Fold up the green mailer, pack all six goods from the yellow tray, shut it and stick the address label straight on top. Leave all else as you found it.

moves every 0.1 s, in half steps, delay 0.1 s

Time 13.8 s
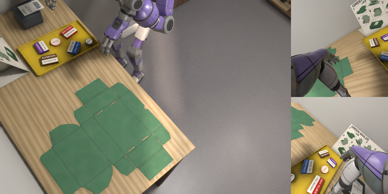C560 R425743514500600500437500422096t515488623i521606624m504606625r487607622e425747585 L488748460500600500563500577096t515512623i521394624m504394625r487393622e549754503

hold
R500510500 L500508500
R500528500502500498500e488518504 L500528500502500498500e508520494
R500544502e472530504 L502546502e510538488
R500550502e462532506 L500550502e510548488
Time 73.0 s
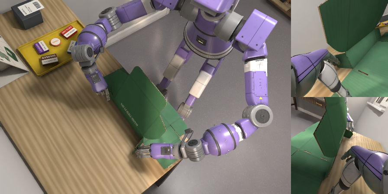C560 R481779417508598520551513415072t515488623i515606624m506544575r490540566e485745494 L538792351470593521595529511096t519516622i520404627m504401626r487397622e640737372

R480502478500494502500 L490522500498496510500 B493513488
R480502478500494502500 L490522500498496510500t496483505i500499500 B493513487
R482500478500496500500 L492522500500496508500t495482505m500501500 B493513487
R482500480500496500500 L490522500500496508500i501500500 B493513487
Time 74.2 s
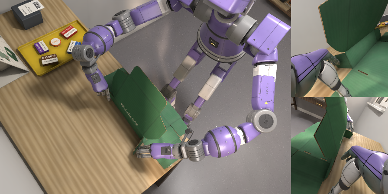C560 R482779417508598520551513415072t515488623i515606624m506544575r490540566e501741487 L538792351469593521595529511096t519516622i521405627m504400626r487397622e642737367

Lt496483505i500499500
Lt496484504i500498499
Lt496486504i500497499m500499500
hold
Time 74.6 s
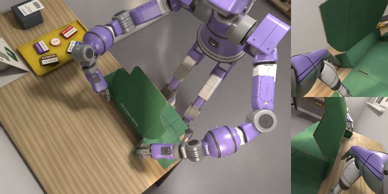C560 R481779417508598520551513415072t515488623i515606624m506544575r490540566e501741487 L538792351469593521595529512096t519516622i521406627m504400626r487397622e642737367

Lt496482505i500498500m500501500
Lt496479505i500499500
Lt496478505i500501500m500502500
Lt496479505i501500500
L498502498500500500500t496480505
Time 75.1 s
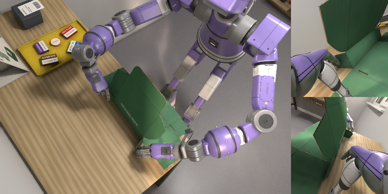C560 R482779417508598520551513415072t515488623i515606624m506544575r490540566e501741487 L538792351470593521595528512096t520515622i520407628m504401626r487397622e642737367

Lt496482505i500498500m500499500
Lt497503499i500491498m500495500
Lt499510498
Lt499512497i500490497
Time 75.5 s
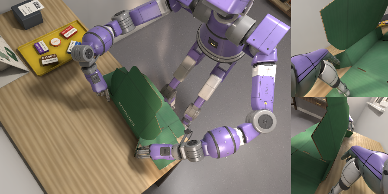C560 R481779417508598520551513415072t515488623i515606624m506544575r490540566e500741487 L537792350471593521596527512084t516501626i521404627m504399626r487397622e641736366

Lt499511497i500492498
Lt499509497i500492497
Li501494498
Lt499507498
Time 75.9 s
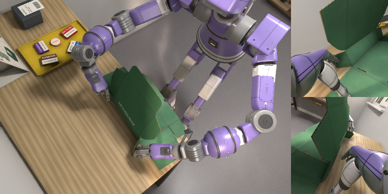C560 R481779417508598520551513415072t515488623i515606624m506544575r490540566e500741487 L537792351470593521595528512096t516509624i520397625m504397626r487397622e642736366

Li501497499
hold
Lt498503499i501499500
Lt498502499
Lt498501499i500501500
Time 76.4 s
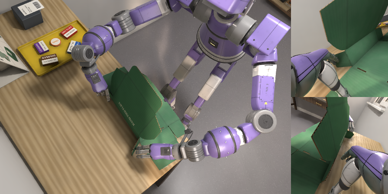C560 R481779417508598520551513415072t515488623i515606624m506544575r490540566e501741487 L537792351470593521595528512096t516512623i521394624m504397626r487397622e642737367

Lt498500500
Lt498499500i500501500
Lt498498501i500499500
hold
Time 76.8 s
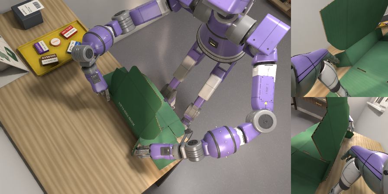C560 R481779417508598520551513415072t515488623i515606624m506544575r490540566e501741487 L537792351470593521595528512096t515513623i521399626m504397626r487397622e642736366

Lt498497501
hold
Lt499496501
hold
Lt498495501
hold
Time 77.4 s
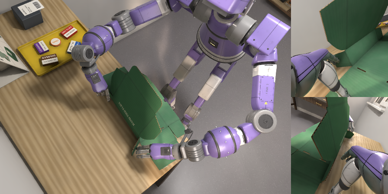C560 R481779417508598520551513415072t515488623i515606624m506544575r490540566e501741487 L538792351470593521595528512096t515512623i521397625m504397626r487397622e642736366

Lt498495501
Lt498494501
hold
Lt498493501
hold
Lt499493501
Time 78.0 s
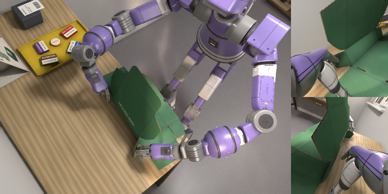C560 R481779417508598520551513415072t515488623i515606624m506544575r490540566e501741487 L538792351471593521595527512096t515510623i521397625m504397626r487397622e642736366

hold
Lt499496501
hold
hold
hold
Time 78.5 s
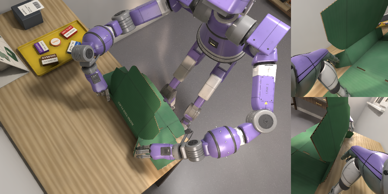C560 R481779417508598520551513415072t515488623i515606624m506544575r490540566e501741487 L538792351470593521595528512095t515507624i521397625m504397626r487397622e642736366

hold
hold
hold
hold
hold
hold
hold
hold
hold
hold
hold
hold
hold
hold
hold
hold
hold
hold
hold
Lt500498500
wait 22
Lt499498500
hold
hold
hold
Ri501500500m500500505r500500501
Ri503500500m499504522r500498515
Ri505500500m498526543r498511540
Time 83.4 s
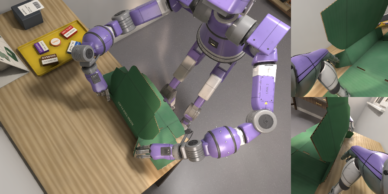C560 R481779417508598520551513415071t515488623i516605624m506543578r490540567e501741487 L538792350470593521595528512095t515507623i521397625m504397626r487397622e642736366

Rm498549543r496549553
Ri503501500m499558527r496566539
Rm500534508r499554514
Rm500519500r501522500
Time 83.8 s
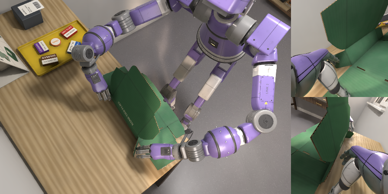C560 R481779417508598520551513415096t515488623i521606624m504596626r486591624e501741487 L538792350470593521595528512094t515506623i521397625m504397626r487397622e642736366

Rr501508498
hold
hold
R476494536494502502500t500509502i500491502m500495500r500496500
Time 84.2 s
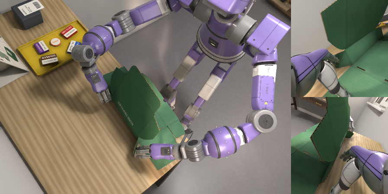C560 R481779417508598520551513415096t515488623i521606624m504606625r487606622e501741487 L538792350470593521595528512094t515506623i521397625m504397626r487397622e642736366

R450488572486502502500t500510501i500490501m500494500
R440486588482504502500t500508501i500491501r500495500
R448488584482504502500i500497500m500495500r500495500
R474488580484500504500t500503500i500498500m500498500r500495500
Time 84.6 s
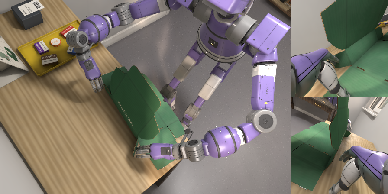C560 R471777431507599509549505413086t515497624i521596625m504601625r487601622e499740498 L538792351470593521595528512094t515506623i521397625m504397626r487397622e642736366

R506490570486496506500t500501500i500500501m500496500
R540490566488494508500i500501500
R568492558490492510500t500499500i500501500
R588498542492492508500t500499500
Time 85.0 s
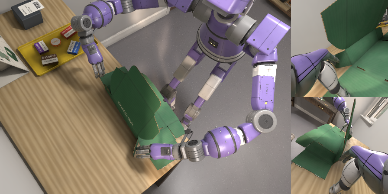C560 R475774446501600499551498414083t515499624i521596626m504596625r487597622e502740519 L538792350470593521595528512094t515506623i521397625m504397626r487397622e642736366

R594504526496496506500
R594510512500498504500
R594514496502500504500
R580518468
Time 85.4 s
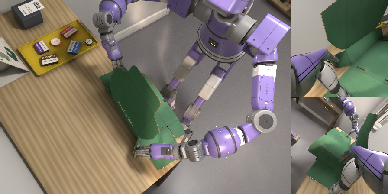C560 R495776451495600496554499416084t515498624i521596625m504596625r487597622e509737537 L538792351470593521595528512094t515506623i521397625m504397626r487397622e642736366

R566522440502500498500
R558526422 Lt500499500
R552526418500500496500
R550528418500500496500
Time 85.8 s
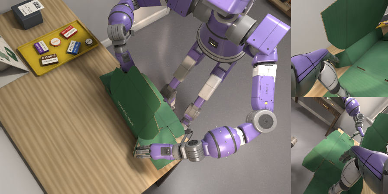C560 R510781438495600498554501416084t515498624i521596625m504596625r487597622e509744531 L538792350470593521595528512094t515506623i521397625m504397626r487397622e642736366

R550532416502500496500 Lt500498501
R546540420502500496500
R538548430502500494500
R522546458 Lt500498500
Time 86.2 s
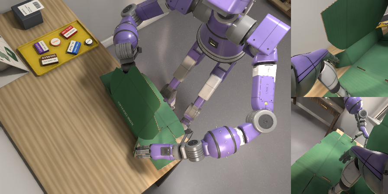C560 R521789421499600500554501416084t515498624i521596625m504596625r487597622e511755513 L538792350470593521595528512095t516507624i521397625m504397626r487397622e642736366

R506538488
R500528500
R500522500
R500520500
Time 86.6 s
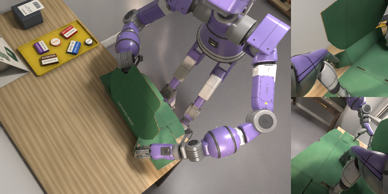C560 R522796417500600500554500416083t515498624i521596625m504595625r487597622e514759508 L538792351470593521595528511094t515506624i521397625m504397626r487397622e642736366

R498522502
R498524504
Rm499503502
hold
Rt500502501
Rm499504502 L498504500t500497502i500503500m500503499r500503500
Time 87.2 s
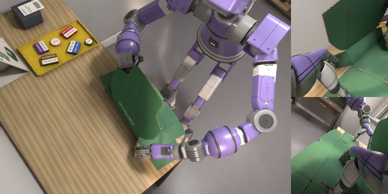C560 R523796417500600499554499416084t515497624i521596625m504594624r487597622e515760508 L538792351470593521595528512093t515505624i521397625m504397626r487397622e642737367

L498496500
Rm499505502 L498490498t500492502i500501500m500501500r500501500
L484490492502508498500t500497500i500505500m500505500r500504500
Rt499502500m499506502 L466498488504516494500t500500499m500506500
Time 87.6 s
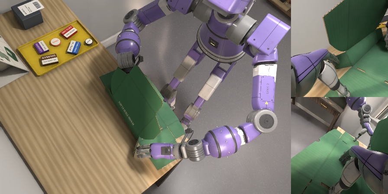C560 R523796417500600499554499416083t515497625i521596625m504594625r487597622e515760508 L538791350470593521595528511086t515500626i521400625m504399625r487399622e642736366

L456504488504520494500t500501499m500505500
Rm499507501 L458504490504520494500t500499499i500502499m500504500r500504500
L466502500502512496500t500501500i500499500m500501500r500505500
Rt499502500 L472500512t500493500i500504500m500504500
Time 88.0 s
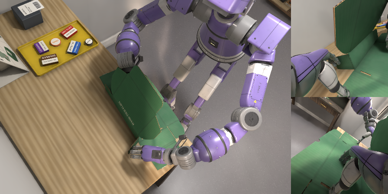C560 R523796417500600498554499416083t515497624i521596625m504594625r487597622e515760508 L530791349478593528597524498078t515500625i521408625m504406625r487404622e627737368

Rm498507501 L478502518t500483501i500509501m500506500
L480502522t501477500i500512500m500508500
L484502522t500504499i501495499m500499500
Rm498507502 L488502520i501489499
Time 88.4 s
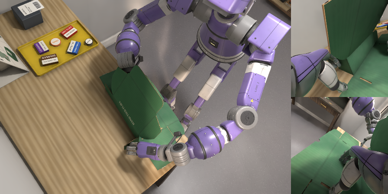C560 R523796417500600498554499416083t515497624i521596625m504595625r487597622e515760508 L525791353478593528597524498052t516483625i520418626m504413625r487407622e623737369

Rt499503501 L498502500t499515499i501487499
Rm498508501 L510502478i501491499
L522502466i501497500
L534500464t500503500m500498500r500498500e520492492
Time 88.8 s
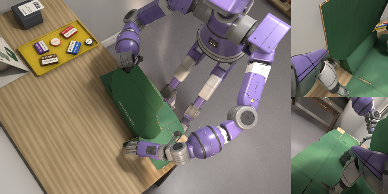C560 R523796417500600498554498416083t515498625i521596625m504595626r487597622e515760508 L526791352478593528597524497077t515498624i521404625m504408625r487407622e623737369

L556492462496498508500t500504500i500500501m500496500r500496500e560496484
L574482462490494516500e602502484
Rt499502500 L584472478486490514500i499500500
L580464504484486508500
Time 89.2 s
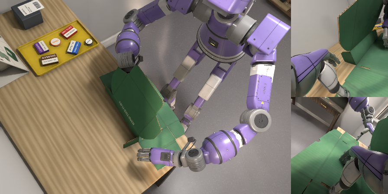C560 R523796417500600498554499416083t515498625i521596625m504595625r487597622e515760508 L540788344470593522595530499083t515502624i521403626m504405625r487404622e636737367

Rt499502500 L576458528484484502500
Rm499509501 L570454546484484498500
L560454554484484496500
L550458560486484498500
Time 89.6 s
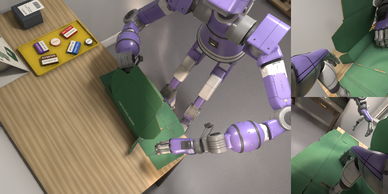C560 R523796417500600498554499416083t515498624i521596625m504595625r487597622e515760508 L557778351468595505595532507083t515502624i521404625m504404625r487404622e663727366

L522468568490484502500e544498518
L492476580494484506500e514534518
L468480586498482508500e488558514
L458480590498482510500
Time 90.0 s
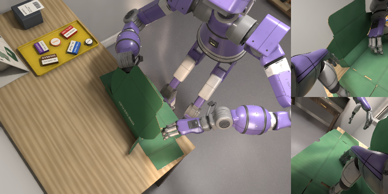C560 R523796417500600498554499416083t515498624i521596625m504596625r487597622e515760508 L560771367466594494592535516083t515502624i521404625m504404625r487404622e673725369

L446484584498484510500
L436488574498488508500
Rt499501500 L450494548
L478500518500498500500
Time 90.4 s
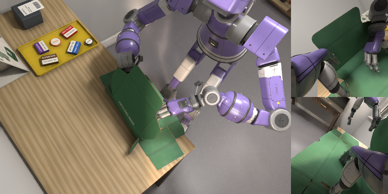C560 R522796417500600498554499416083t515498624i521596625m504596625r487597622e515760508 L548767384460591489588541525083t515502624i521404625m504404625r487404622e662741372

Rm498509500
hold
L498502498
hold
hold
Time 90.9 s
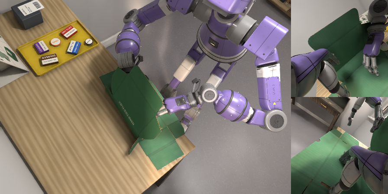C560 R523796417500600499554499416083t515498624i521596625m504596625r487597622e515760508 L547767385461591489587541526083t515502624i521404625m504404625r487404622e658744372

L496504496
hold
Rt499501501
hold
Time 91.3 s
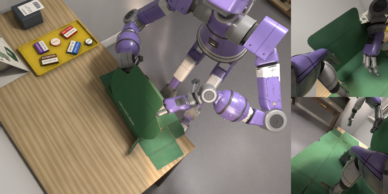C560 R523796417500600499554499416083t515498624i521596625m504596625r487597622e515760508 L547768385461591489588541526083t515502624i521404625m504404625r487404622e658744372

hold
Rm498509501 L476498486
Rt499499500m499505501 L454494474502500496500
Rt500504501i500497501m500499501 L446492468e448486484
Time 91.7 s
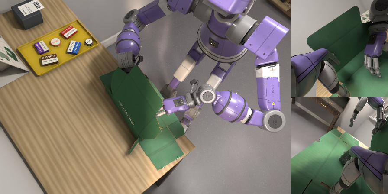C560 R523796417499600499554499416083t515498625i521596625m504596625r487597622e515760508 L543767383461591489588540526083t515502624i521404625m504404625r487404622e656744372

Rt500509501i500494501m500497501 L448492468502500496500
Rt500513501i500493501m500496501 L452486470502500494500
Rt500515501i500493501m500496501 L454480472502500490500
L450478470502500488500r500500499
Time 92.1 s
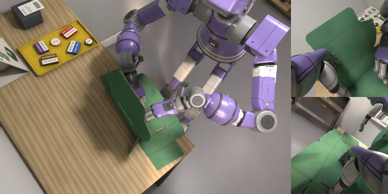C560 R523796417500600499554499416082t515497625i521594626m504595625r487597622e515760508 L533764377465593490589536526083t515502624i521404625m504405625r488404622e645741369

Rt500514501 L446482466504500488500m500499500
Rt500513501i500494500 L444490464504500486500r500498499
L444496464504500484500r500497500
L444506466504500484500
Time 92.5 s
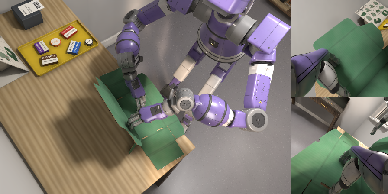C560 R523796417500600499554499416082t515498625i521593626m504596625r487597622e515760508 L522761370475597493593525527083t515502624i521404625m504404625r488406621e631735367

Rt500511501i500496500m500497500 L452514470504500484500r500497500e440474506
Rt500509501i500498501 L472510482502500490500
Rt500507501i500499501m500498501 Lr499497500
Rt500505500i500500501
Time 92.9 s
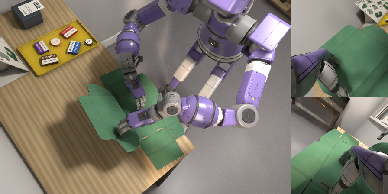C560 R522796417500600499554499416081t516498625i521593626m504595625r487597622e515760508 L514763365485599496595516528083t515502624i521404625m504404625r488404621e619730367

Rt500504500
Rt500505500i500500499 L502504500r500499500
L520502514498498508500
Rt500504501i500501499m499500500 L542502528496496514500r500501500
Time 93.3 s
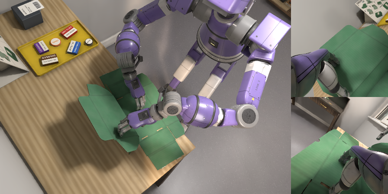C560 R522796417500600499554499416081t516498624i521593626m504595625r487597622e515760508 L515763365484599495595517528083t515502624i521404625m504404625r487402622e619730367

Rm500500501 L556504536496496518500
Rt499503501i500502500 L558510538496494518500
Rm500501501 L562520540494494518500r500501500
L566528542492492520500
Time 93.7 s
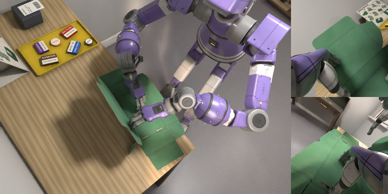C560 R523796417500600499554499416081t516497625i521593626m504595625r487597622e515760508 L527764373471595490590531531083t515502624i521404625m504404625r487403622e634737367

Rt499502500 L572534544492492522500
L568534542492492522500e584542534
L540522526496496514500
hold
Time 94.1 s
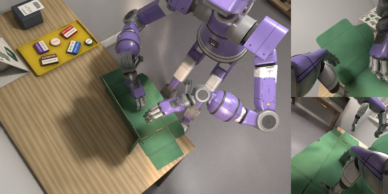C560 R523796417500600499554499416082t515497624i521594626m504595625r487597622e515760508 L542770383456588482582547533083t515502624i521404625m504404625r487403622e652747374

R498524504i500502500
Rt500501500
R498520504 L504504502500498500500
R498504504 L536514520496496508500
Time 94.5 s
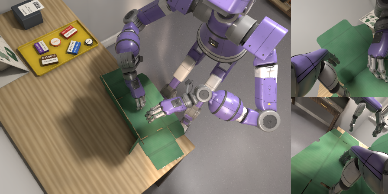C560 R522796417500600499554499416082t516497624i521594626m504595625r487597622e515760508 L542770383456588482581548533083t515502624i521404625m504404625r487403622e654748375

R498488500 L568526542492494518500
R488486480 L578534556490492522500
R480492460 L574540562490492520500e582532572
R482504468 L558546564492492518500e562530572
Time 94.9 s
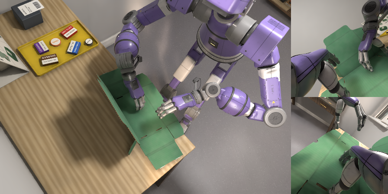C560 R521794414500600500554500416083t515498624i521595626m504596626r487597622e514759506 L555775392446581475573559534083t515502624i521404625m504404625r487403622e668754384

L530534544
L508514518
Rm500501500
R500502500 L500502500500500500500
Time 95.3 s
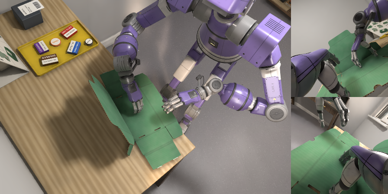C560 R519795411500600500554500416082t515498624i521595626m504595626r487597622e513759501 L561780399442576471568565534083t515502624i521404625m504404625r487403622e676758394

hold
hold
L510510516498498502500
R502506502 L518520528496498504500
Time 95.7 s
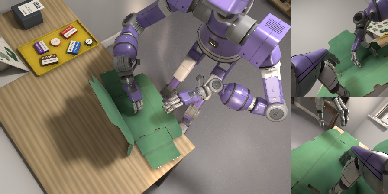C560 R519795411500600500554500416083t515498624i521595626m504596625r487597622e513759501 L561780400442576471568565534083t515502624i521404625m504404625r487403622e676758394

R502518502 L514516522498498504500
R500528502m500501500 L506506508
R500524500 L500502500500500500500
Rt499500500
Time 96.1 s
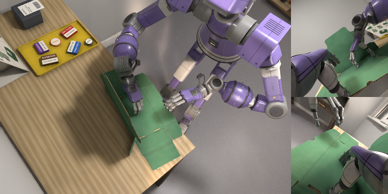C560 R519796411500600499554499416083t516497624i521595626m504595625r487597622e514760502 L564783404440574469566567534083t515502624i521404625m504404625r487403622e679760399

hold
Rm499502501 L498500498
Rt499501501i500501500
hold
Rt498502501m499503502 L500500498
L500498498
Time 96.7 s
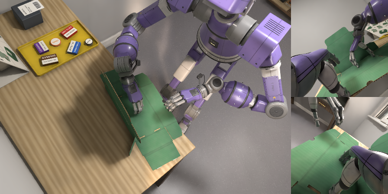C560 R519796411500600499554499416084t516497625i521596626m504595624r487597622e514760502 L564783404440574469566567534083t515502624i521404625m504404625r487403622e679760398

Rm499504502
Rt498502500
hold
Rt498502499
Rm499505501 L494518498498502502500
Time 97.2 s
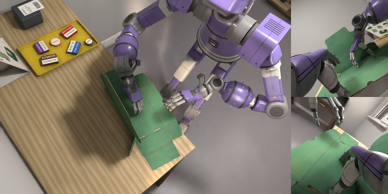C560 R519796411500600499554499416083t516497625i521596626m504595625r487597622e514760502 L564783404440574469566567534083t515502624i521404625m504404625r487403622e679760398

L486546496496508508500
L480556492496508508500
L476548488498504504500e482514504
Rt497502501 L478528488
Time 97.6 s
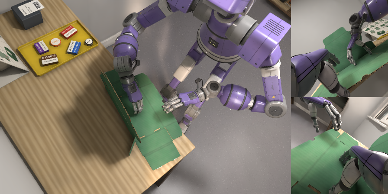C560 R519796411500600498554498416084t516497624i521596626m504595625r487597622e514760502 L561790403436571470564570530083t515502624i521404625m504404625r487403622e679762401

Rm498505502 L484510490
Rt497503501 L490490494
Rm498506501 L492470496
L492460494
